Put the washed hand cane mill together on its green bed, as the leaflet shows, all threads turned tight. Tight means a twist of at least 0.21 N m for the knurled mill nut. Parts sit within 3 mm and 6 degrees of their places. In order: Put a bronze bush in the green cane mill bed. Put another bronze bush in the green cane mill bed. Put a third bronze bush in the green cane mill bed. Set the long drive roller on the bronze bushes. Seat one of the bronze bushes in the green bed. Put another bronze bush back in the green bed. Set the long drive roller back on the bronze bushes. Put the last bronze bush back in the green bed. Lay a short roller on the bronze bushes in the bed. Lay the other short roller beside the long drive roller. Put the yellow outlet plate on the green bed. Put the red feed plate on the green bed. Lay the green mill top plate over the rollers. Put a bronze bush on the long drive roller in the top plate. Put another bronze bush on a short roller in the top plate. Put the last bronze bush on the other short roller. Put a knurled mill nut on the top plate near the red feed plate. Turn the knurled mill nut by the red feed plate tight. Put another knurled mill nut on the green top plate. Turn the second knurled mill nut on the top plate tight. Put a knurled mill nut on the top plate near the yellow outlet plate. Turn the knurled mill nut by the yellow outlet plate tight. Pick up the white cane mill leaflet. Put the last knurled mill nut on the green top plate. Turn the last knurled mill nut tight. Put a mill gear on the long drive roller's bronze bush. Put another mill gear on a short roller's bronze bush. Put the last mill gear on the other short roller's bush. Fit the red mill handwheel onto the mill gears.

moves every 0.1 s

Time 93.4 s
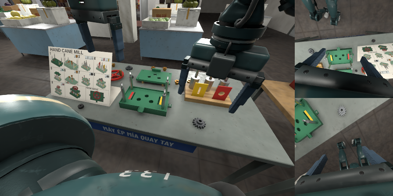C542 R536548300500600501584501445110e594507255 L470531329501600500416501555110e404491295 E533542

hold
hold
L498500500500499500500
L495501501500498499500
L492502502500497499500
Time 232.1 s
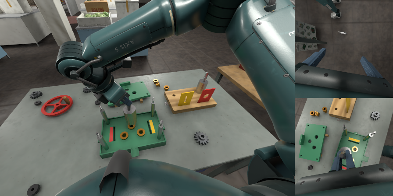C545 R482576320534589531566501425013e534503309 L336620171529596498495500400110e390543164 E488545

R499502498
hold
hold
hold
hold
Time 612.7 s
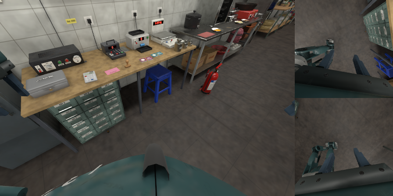C546 R602560293500600499600500495060e634537229 L408559300500600501503499600060e366536250 E503546

B519480573
B520480574
B521479577
B521479578
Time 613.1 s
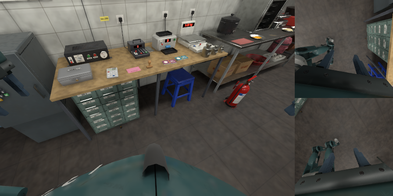C546 R602560293500600499600500495060e635537234 L408559300500600501503499600060e366536247 E503546

B522478580
B522478581
B522478582
B523477585
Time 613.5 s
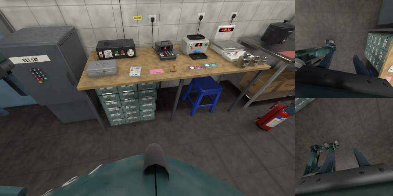C546 R602560293500600499600500495060e634537229 L408559300500600501503499600060e366536250 E503546

B524477585
B524477587
B524477587
B524476589
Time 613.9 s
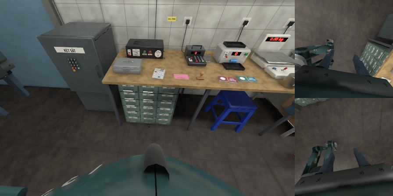C546 R602560293500600499600500495060e634537228 L408559300500600501503499600060e366536250 E503546

B524476589
B524477587
B524477586
B524476587
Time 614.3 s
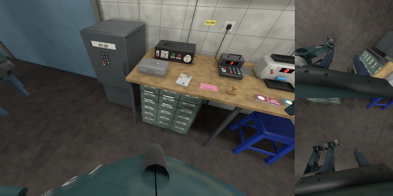C546 R602560293500600499600500495060e634537229 L408559300500600501503499600060e366536250 E503546

B523476587
B523477586
B523478584
B523478583
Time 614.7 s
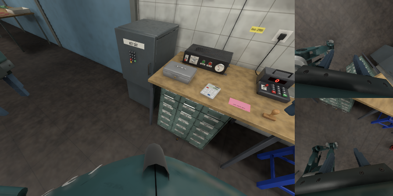C546 R602560293500600499600500495060e634537229 L408559300500600501503499600060e366536250 E503546

B522478581
B521478579
B521478579
B521479577
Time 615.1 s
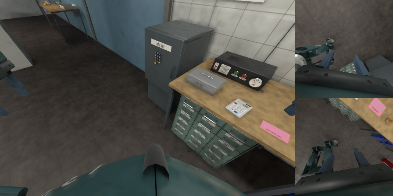C546 R602560293500600499600500495060e634537229 L408559300500600501503499600060e366536250 E503546

B520480573
B519481571
B519481569
B518482566
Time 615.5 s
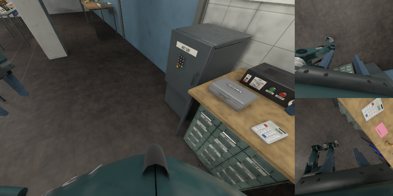C546 R602560293500600499600500495060e634537230 L408559300500600501503499600060e366536249 E503546

B517483563
B516484560
B515484557
B514485554
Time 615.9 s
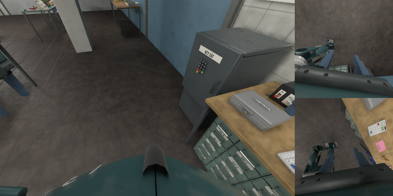C546 R602560293500600499600500495060e635537234 L408559300500600501503499600060e366536247 E503546

B513486550
B512487547
B512488544
B511489540
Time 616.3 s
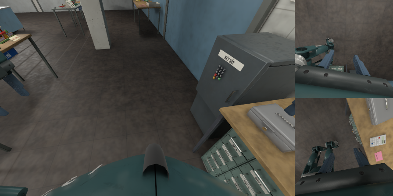C546 R602560293500600499600500495060e635537232 L408559300500600501503499600060e366536248 E503546

B509490536
B508491532
B507492527
B506493523
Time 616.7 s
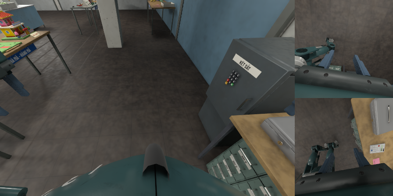C546 R602560293500600499600500495060e635537233 L408559300500600501503499600060e366536248 E503546

B505494519
B504496515
B502497510
B501498506
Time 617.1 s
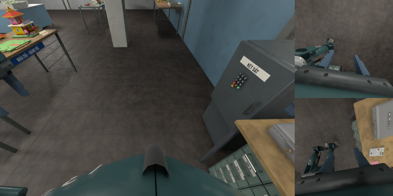C546 R602560293500600499600500495060e635537234 L408559300500600500503500600060e366536247 E503546

hold
hold
hold
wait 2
R499511500501502500500
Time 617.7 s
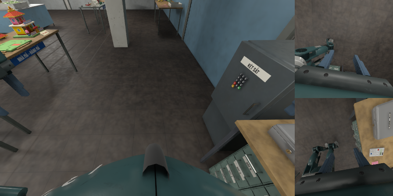C546 R602560293500600500600500495060e635537234 L408559300500600500503500600060e366536247 E503546

R497524499502505499500
R496539498503509498500
R495552499504513498500
R494558499505514498500
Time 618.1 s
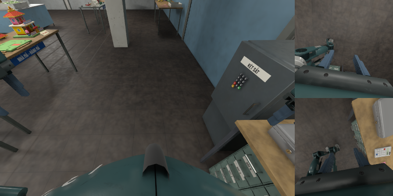C546 R601573293502600503599498485060e635535227 L408559300500600500503500600060e366536247 E503546

R493559498505514498500
R493560497506514498500
R493560498506514498500
R494560498505514498500
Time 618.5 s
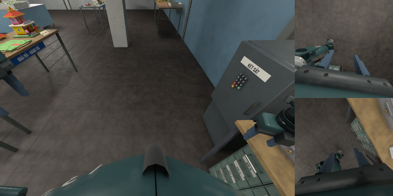C546 R598599292507599510593497464060e635535225 L408559300500600500503500600060e366536247 E503546

R494560498505514498500
R494559498505514497500
R494560496505514497500
R497559494505515497500
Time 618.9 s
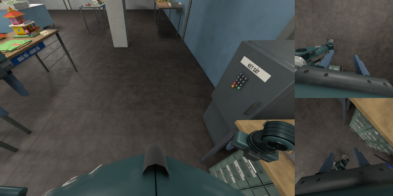C546 R595628291514598515582497443060e635544233 L408559300500600500503500600060e366536247 E503546

R499559491505515497500
R502557488505515497500e494528516
R504558485504516497500
R506555483504515497500
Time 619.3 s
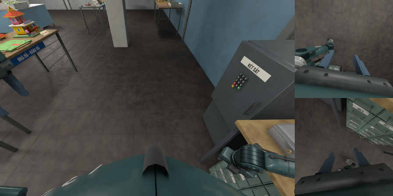C546 R596654286522596517567498426060e632557240 L408559300500600500503500600060e366536247 E503546

R507552479503515497500
R510550476503515497500
R512547475502514497497
R514547471502515497500
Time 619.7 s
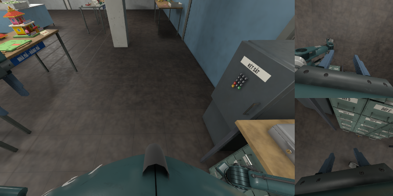C546 R599674277529594516552499414060e628570241 L408558300500600500503500600060e366536247 E503546

R514545471502515497500e487525498
R515544469501514497500e486525498
R516543468501514497500
R516543467501514497500
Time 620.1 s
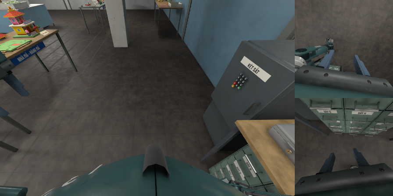C546 R607696263537592510529499404057e622581240 L408559300500600500503500600060e366536247 E503546

R516543468501514497500e479530484
R515542469501514497500e476531477
R515541469501514497500e472531474
R512531476501510498500e475524479
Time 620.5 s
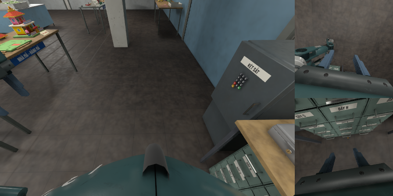C546 R614715249542591503509500400057e611595231 L408559300500600500503500600060e366536247 E503546

R509521482501507499500e481516485
R505510492e490508493
R501503498500501499500
hold
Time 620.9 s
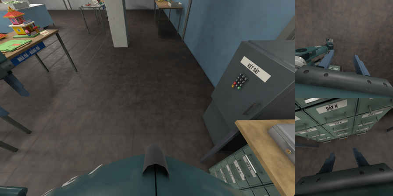C546 R616721244543590501502500400057e606599227 L408559300500600501503500600060e366536247 E503546

R500500501500500500500
hold
hold
R500501500 L500502500
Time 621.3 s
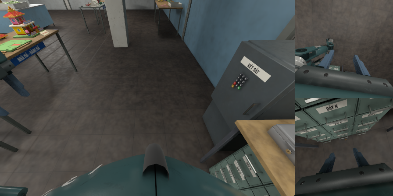C546 R616721244544590501502500400057e605599227 L408559300500600501503500600060e366536247 E503546

R500504500e501504500 L500505500e500505500
R500508500e502508500 L500508500e500510501
R500511500e502512500 L500511500e500513501
R500514500e501514500 L500514500e500515501
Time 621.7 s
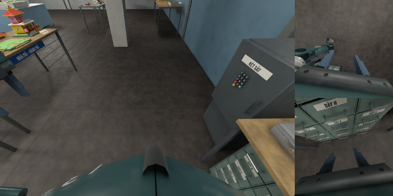C546 R616721244544590501502500400057e606598227 L408559300500600500503500600060e366535247 E503546

R500517500e500518500 L500517500e500518500
R500520500e499520500 L500520500e500519500
R500523500e497523500 L500523500e500520499
R500526500e495525501 L500525500e500521497
